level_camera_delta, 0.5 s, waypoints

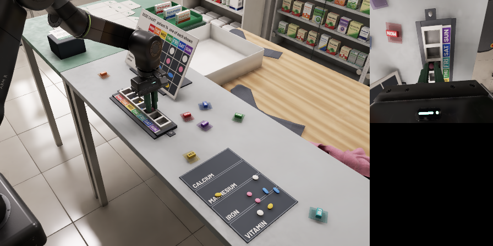R -115 691 921, 0 100 0, -78 0 -62, 12. Base. Camera 729, 0 64 77, 100 1 0

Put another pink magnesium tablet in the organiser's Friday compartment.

R500500499500500500506
